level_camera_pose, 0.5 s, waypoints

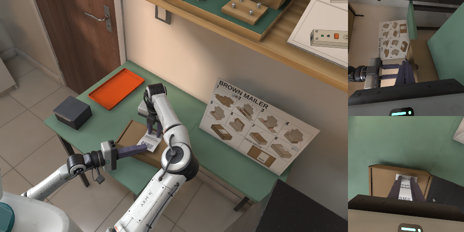R -6 875 582, 1 100 1, 92 0 -39, 30. L -48 864 498, 90 15 40, -8 98 -19, 0. Base. Camera 955, 7 79 61, 100 -9 0
R498719396501600501592500461030 L488716375590515540492598481000 B500500500

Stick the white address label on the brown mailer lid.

R498720395501600501592500461030 L484714373590515540493598481014
